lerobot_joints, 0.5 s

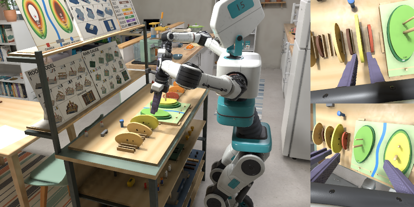R joints 117 34 -98 90 127 -71 58, 480 -31 1088, 3 50 -87, -5 -86 -50, 115. L joints 128 53 -116 120 -81 77 -122, 444 226 996, 26 -1 -97, -7 -100 -1, 24. Torso joints 326. Base. Camera 8 1482 1574, 30 -88 -38, -95 -31 -4
{"right_j1.pos": 116.7, "right_j2.pos": 33.7, "right_j3.pos": -98.0, "right_j4.pos": 90.4, "right_j5.pos": 127.3, "right_j6.pos": -70.9, "right_j7.pos": 58.5, "right_grip.pos": 89, "left_j1.pos": 128.3, "left_j2.pos": 53.4, "left_j3.pos": -116.1, "left_j4.pos": 119.6, "left_j5.pos": -80.9, "left_j6.pos": 76.8, "left_j7.pos": -121.8, "left_grip.pos": 19, "t1.pos": 325.7, "forward.pos": 0.0, "left.pos": 0.0, "turn_left.pos": 0.0}

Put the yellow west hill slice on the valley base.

{"right_j1.pos": 116.7, "right_j2.pos": 33.7, "right_j3.pos": -98.0, "right_j4.pos": 90.4, "right_j5.pos": 127.3, "right_j6.pos": -71.0, "right_j7.pos": 58.4, "right_grip.pos": 89, "left_j1.pos": 126.2, "left_j2.pos": 53.6, "left_j3.pos": -117.0, "left_j4.pos": 119.7, "left_j5.pos": -83.4, "left_j6.pos": 74.8, "left_j7.pos": -121.0, "left_grip.pos": 19, "t1.pos": 325.7, "forward.pos": 0.1, "left.pos": 0.0, "turn_left.pos": 0.0}
